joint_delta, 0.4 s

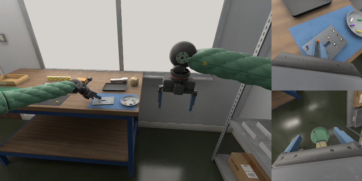R joints 95 36 -81 118 -81 99 -98, 640 -49 230, 0 0 -100, 0 -100 0, 110. L joints 81 61 -91 83 100 -36 -20, 962 455 23, 58 -41 -71, -57 -82 0, 13. Torso joints 616. Camera 154 21 551, 87 17 -47, 19 -98 0

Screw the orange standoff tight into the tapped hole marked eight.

R500501500501500500500500 L548488451521362462727499
